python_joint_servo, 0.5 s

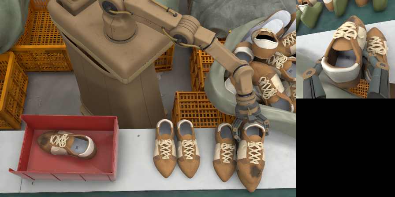R joints -17 89 31 140 -41 19, 613 62 904, 63 -28 -72, -62 -74 -26, 76, tips 0 -46 122, 10 43 123, -10 44 123. Torso joints 530. Camera 600 -426 1879, -30 32 -90, 72 70 0
arm.servo_j([-0.292, 1.545, 0.543, 2.448, -0.717, 0.336])
arm.gripper.move(0.076)
arm.move_thumb(0.000, -0.046, 0.122)
arm.move_index(0.010, 0.043, 0.123)
arm.move_middle(-0.010, 0.044, 0.123)
torso.move(0.530)

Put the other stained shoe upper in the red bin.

arm.servo_j([-0.284, 1.419, 0.695, 2.413, -0.690, 0.357])
arm.gripper.move(0.061)
arm.move_thumb(0.000, -0.022, 0.121)
arm.move_index(0.010, 0.021, 0.121)
arm.move_middle(-0.010, 0.021, 0.121)
